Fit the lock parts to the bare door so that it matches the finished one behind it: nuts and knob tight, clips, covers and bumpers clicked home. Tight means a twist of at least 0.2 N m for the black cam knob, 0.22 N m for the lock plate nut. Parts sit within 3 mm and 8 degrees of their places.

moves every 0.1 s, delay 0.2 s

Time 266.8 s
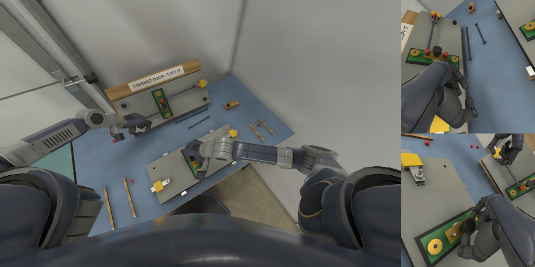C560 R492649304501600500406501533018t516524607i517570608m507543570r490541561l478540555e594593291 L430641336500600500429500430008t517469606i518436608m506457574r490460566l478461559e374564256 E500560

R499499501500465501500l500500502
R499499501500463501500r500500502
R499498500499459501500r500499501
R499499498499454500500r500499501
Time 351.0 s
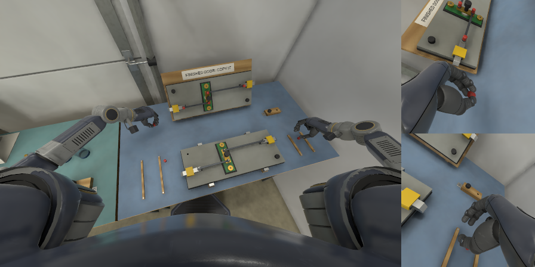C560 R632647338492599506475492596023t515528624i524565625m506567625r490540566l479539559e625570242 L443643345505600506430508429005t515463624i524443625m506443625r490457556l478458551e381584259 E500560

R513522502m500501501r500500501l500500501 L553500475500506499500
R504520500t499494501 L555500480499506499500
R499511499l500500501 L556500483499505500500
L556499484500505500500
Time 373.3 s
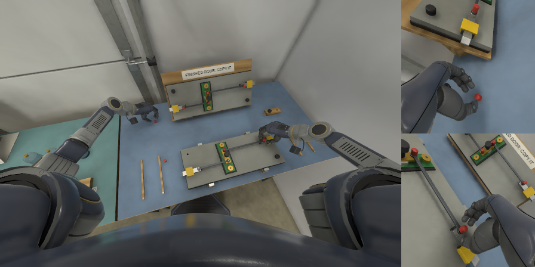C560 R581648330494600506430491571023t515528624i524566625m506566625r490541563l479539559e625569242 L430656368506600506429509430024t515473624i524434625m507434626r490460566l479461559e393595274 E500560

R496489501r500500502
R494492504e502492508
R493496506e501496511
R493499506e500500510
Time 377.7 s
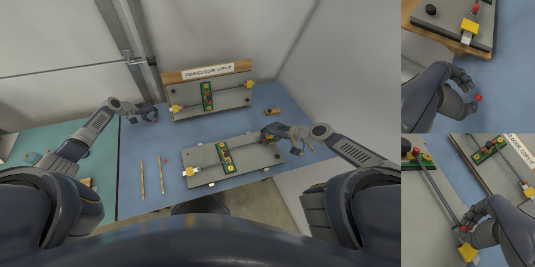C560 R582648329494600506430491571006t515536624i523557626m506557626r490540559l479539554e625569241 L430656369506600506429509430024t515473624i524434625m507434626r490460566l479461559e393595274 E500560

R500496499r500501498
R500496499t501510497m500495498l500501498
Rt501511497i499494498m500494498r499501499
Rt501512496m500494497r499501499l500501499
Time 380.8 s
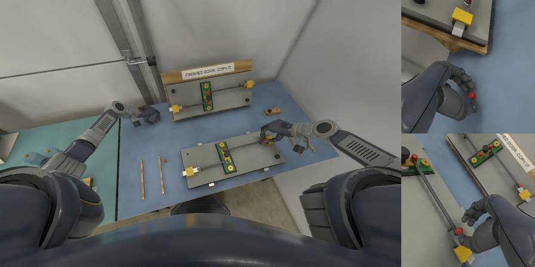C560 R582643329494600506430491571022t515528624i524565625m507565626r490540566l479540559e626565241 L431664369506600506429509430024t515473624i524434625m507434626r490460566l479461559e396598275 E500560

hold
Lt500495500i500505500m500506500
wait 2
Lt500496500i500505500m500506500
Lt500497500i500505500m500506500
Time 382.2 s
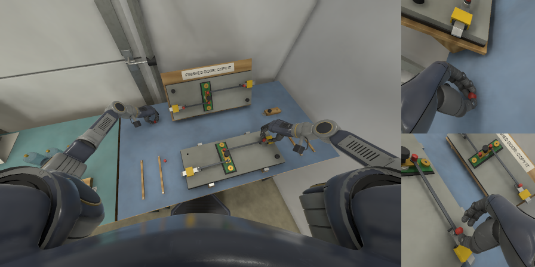C560 R582643329494600506430491571022t515528624i524565625m507565626r490540566l479540559e626565241 L431664369506600506429509430006t515466624i523444625m506446625r490460565l479461559e396598275 E500560

Li500504499m500503499r500500497l500500498
Li499504499l500500498
hold
Lm500504498r500499498l500499498
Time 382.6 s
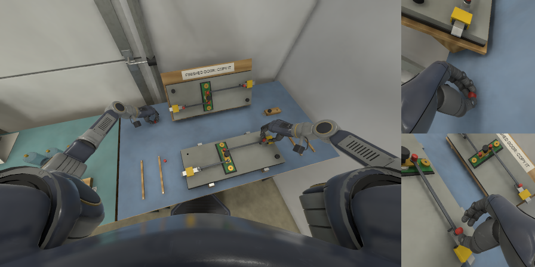C560 R582643329494600506430491571022t515528624i524565625m507565626r490540566l479540559e626565241 L431664369506600506429509430006t515465624i524444625m506445626r490460561l479461556e396598275 E500560

R501496502500501500500t500494500i500506500m500506500 L499498499
R504491508500502500500 L499495499
R507490515499504499500 L500491499r500499499l500499499
R509493522499506499500 L500487499r500499499
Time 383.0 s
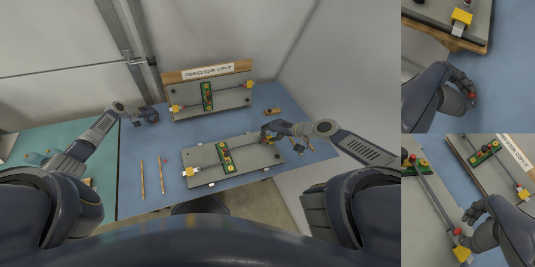C560 R583641331494600506431491572030t515524624i524569625m507569626r490540566l479540559e626564242 L431663369506600506429509430006t515466624i524444625m507446625r490459559l478460554e396597275 E500560

R513496531499508500500 L499482499l500499499
R518498539498511500500e498496533 L500476499500501500500t500493498r500499499e491488501
R520498546498512499500e496494540 L502471497500502500500e489486500
R522498550499513498500e492496543 L505467494500503500500r500499499l501500499e489486499
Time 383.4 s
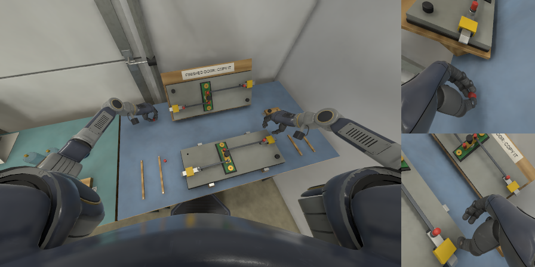C560 R589640344495600504441494580034t515522624i524571625m507571626r490540566l479540559e626562253 L431655369506600506429509430006t515466624i524444625m507446625r490458558l478459553e393594275 E500560

R523499552499514498500e489498544 L513468485500509500500e491488497
R524499553499515498500e485500546 L524472472500516501500t500492498r500500499e492491495
R522502551499514498500e481504545 L532480463500522501500i499504499e494495495
R520507547499513498500e477509544 L536489458499525501500m499505498r499499499l500500499e498499497
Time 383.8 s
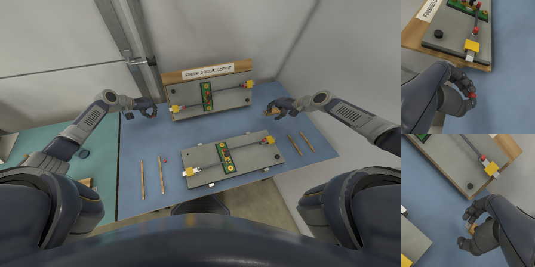C560 R599640367498600502458498591034t515522624i524571625m507571626r490540566l479540559e622561272 L437642362506600506420508441006t515466624i524444625m507445625r490458558l479459552e388589272 E500560

R517513538499511498500e476514538 L538495456499526500500i499505498e501502499
R512519526500507499500e478518528 L539499456499526500500e503503502
R507522514500504499500 L539500456499527500500e504503505
R503522504 L540500455499527500500e505502509
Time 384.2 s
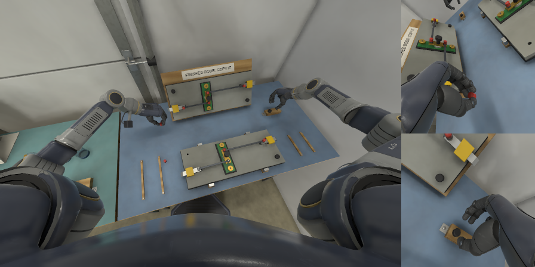C560 R606645385499600500473500596034t515522624i524571625m507571626r490540566l479540559e612566288 L454639343506600503403506475005t515466624i524445625m506446625r490457557l478459551e388589271 E500560

R501517499 L539500455499526499500e507502512
R500508498 L538499456500526499500e509502515
L538499457500526499500e512502519
L539500456499526499500e515502523
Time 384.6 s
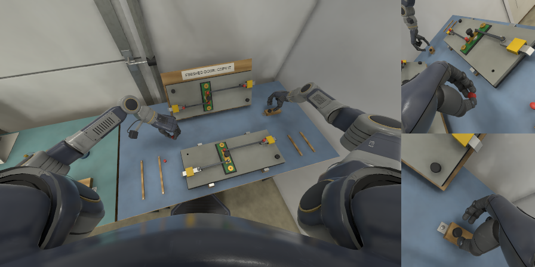C560 R607652386500600500475500597034t515522624i524571625m507571626r490540566l479540559e608571290 L471639324507600500401507515005t515466624i524445625m506446625r490457557l478459551e390590275 E500560

L538500457499526499500t500491497i499503499m500503499r500500499
L536500458500525499500
L532501463500522499500
L526502469499518499500
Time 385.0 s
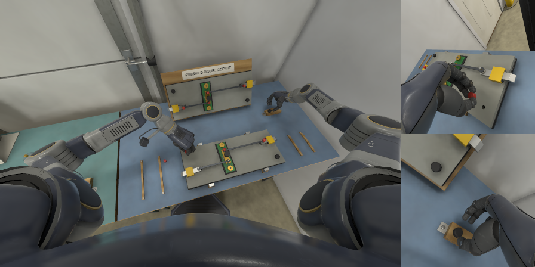C560 R607653386500600500474500597034t515522624i524571625m507571626r490540566l479540559e608571290 L488639305507600497415507552005t515465624i523444625m506446626r490457556l478459551e398592285 E500560

L519505477499513499500
L513509483500509499500e513503510
L508509489500506499500
hold
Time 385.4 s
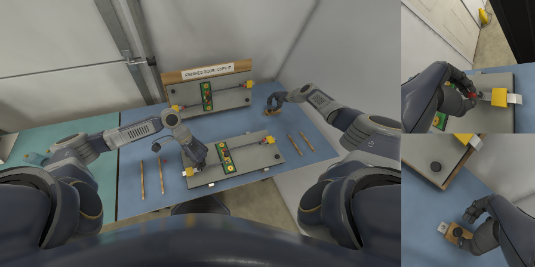C560 R607653386500600500474500597034t515522624i524571625m507571626r490540566l479540559e608571290 L497642294506600495429508569005t515465624i523444625m506446626r490457556l478459551e405593292 E500560

hold
hold
hold
hold
R498498499
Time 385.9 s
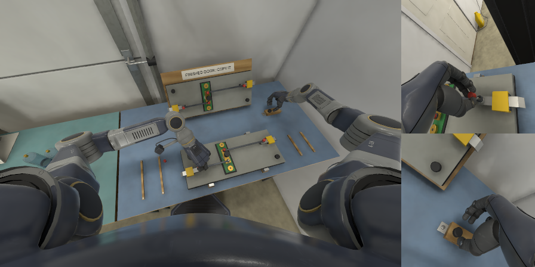C560 R607652386500600500474500597034t515522624i524571625m507571626r490540566l479540559e608571290 L498643294507600494430509571005t515465624i523444625m506446626r490457556l478459551e406594292 E500560

hold
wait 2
L499503499501500500500t499492498m500505498
L499506498
L499506498
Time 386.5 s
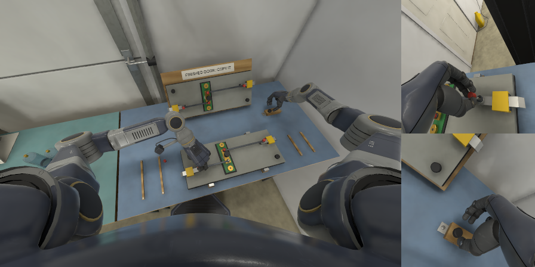C560 R607652386500600500474500597034t515522624i524571625m507571626r490540566l479540559e608571290 L498643294507600495430509571005t515465624i523444625m506446626r490457556l478459551e406594292 E500560

L499504499
L499504499
L499505499
hold
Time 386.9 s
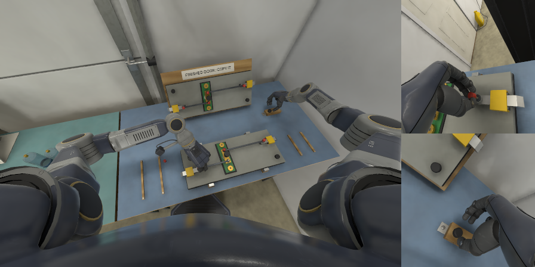C560 R607652386500600500474500597034t515522624i524571625m507571626r490540566l479540559e608571290 L498646293507600495430508571005t514465624i523444625m506446626r490457556l478459551e407595291 E500560

hold
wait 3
L499500499
hold
hold
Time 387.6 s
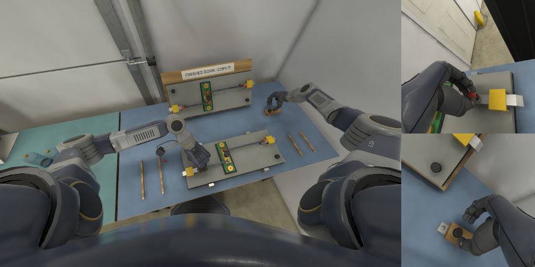C560 R607652386500600500474500597034t515522624i524571625m507571626r490540566l479540559e608571290 L498646293507600495430508571005t514465624i523444625m506446626r490457556l478459551e407595291 E500560

L499503499
L499505499
L499504499
hold
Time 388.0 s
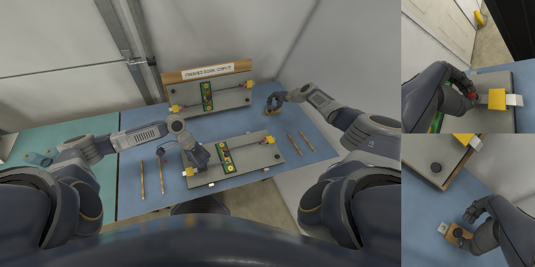C560 R607652386500600500474500597034t515522624i524571625m507571626r490540566l479540559e608571290 L498648293507600495430508571005t514465624i523444625m506446626r490457556l478459551e407596291 E500560

hold
Lt500494498i500503499m500504498
Lt500498500i500501500m500501500
Lt500501500i500499500m500499500
Lt500502500i500498500m500498500
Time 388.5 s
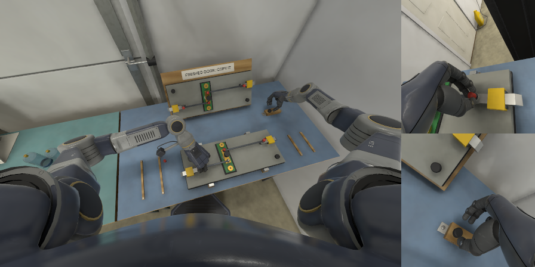C560 R607652386500600500474500597034t515522624i524571625m507571626r490540566l479540559e608571290 L498648293507600495430508571006t514466624i524444625m506445626r490457556l478459551e407596291 E500560

Lt500503500i500496500m500497500
Lt500504500i500495500m500496500
Lt500506500i500492500m500488499r500502503l500500503
Lt501504500m500491499r500503504l500501503
Lt501502500r500501505l501502506
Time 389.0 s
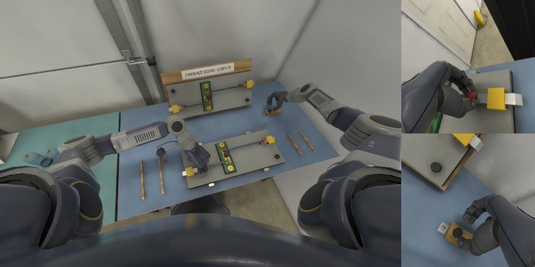C560 R607652386500600500474500597034t515522624i524571625m507571626r490540566l479540559e608571290 L498648293507600495430508571014t514469624i524439625m506441626r490457556l478459551e407596290 E500560

Lm500499500r500501503l500501504
L499499499l500500503
Lr500500502l500500502
L499497499r500500502
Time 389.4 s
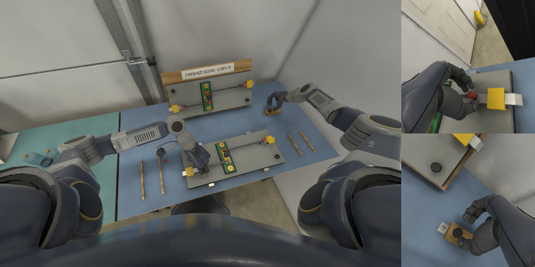C560 R607652386500600500474500597034t515522624i524571625m507571626r490540566l479540559e608571290 L498648293507600495430508571024t515472624i524434625m506433625r490459561l478460557e407596290 E500560

L499493499
L499489498r500500502l501500501
L502489495r500500502
L505492493r500500502
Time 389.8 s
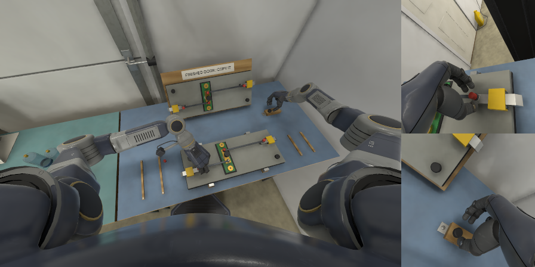C560 R607652386500600500474500597034t515522624i524571625m507571626r490540566l479540559e608571290 L498646293507600495430508571024t515472624i524434625m506434625r490460563l478460558e406595291 E500560

L507496492l500501501
L507499491r500500501
L504503493
L501505497e501499501
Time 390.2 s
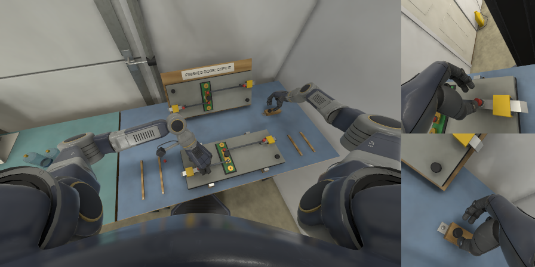C560 R607652386500600500474500597034t515522624i524571625m507571626r490540566l479540559e608571290 L500643291507600495430508571024t515472624i524434625m506434625r490460565l479461559e408595292 E500560

L499507499
L498510500
L499512500
L499514499
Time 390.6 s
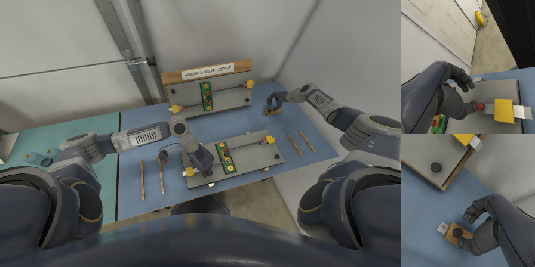C560 R607652386500600500474500597034t515522624i524571625m507571626r490540566l479540559e608571291 L501645290507600495430508571023t516472624i524434625m506434625r490460566l478461560e408595292 E500560

L499514499t498502501
Lt498503502
L500507498t498504502
L500501498t497505502
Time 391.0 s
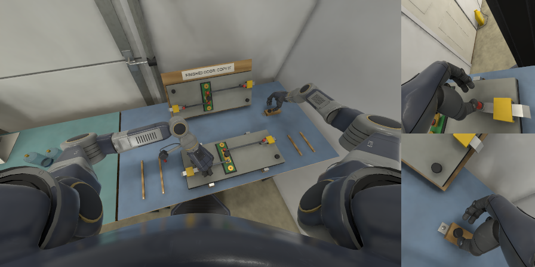C560 R607653387500600500474500597034t515522624i524571625m507571626r490540566l479540559e608571291 L501645291506600496430507571020t516469623i524434625m506434625r490460566l478461560e409595293 E500560

L499498500t498505502
L497495502t498505501
L492497506499500499500
L488501509499500500500t500499499
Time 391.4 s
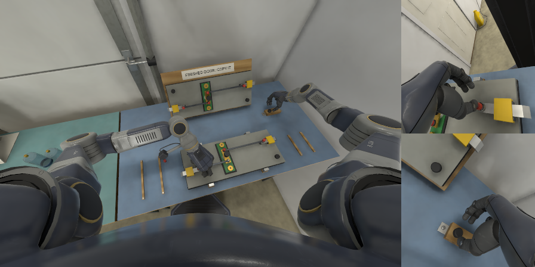C560 R607652386500600500474500597034t515522624i524571625m507571626r490540566l479540559e608571290 L501644290506600495430508571024t514473625i524434625m506434625r490460566l478461560e408595292 E500560

L491507506t501498499
L496511502499500500500
L498510500t501499500
L499506499
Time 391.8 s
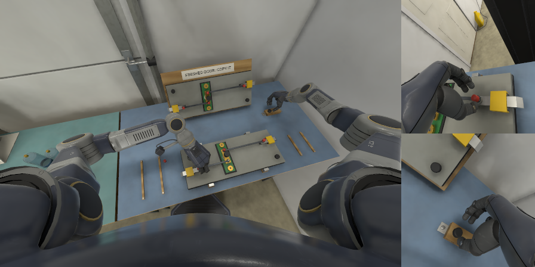C560 R607652386500600500474500597034t515522624i524571625m507571626r490540566l479540559e609571290 L498646293506600494430509571024t514473624i524434625m506434625r490460566l478461560e407596291 E500560

L499503499
L499501499
hold
hold
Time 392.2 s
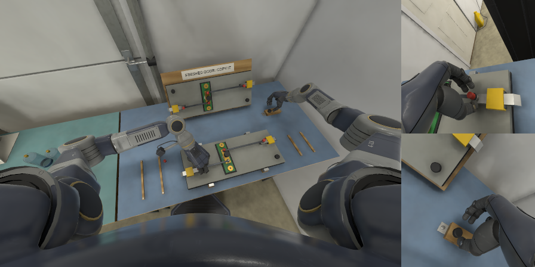C560 R607652386500600500474500597034t515522624i524571625m507571626r490540566l479540559e608571290 L497649293506600493430509571024t515472625i524434625m506434625r490460566l478461560e407596290 E500560

Lt500495500i500505500m500505500
hold
Lt500495500i500505500m500505500
Lt500495500i500506500m500505500
Lt500495500i500505500m500505500
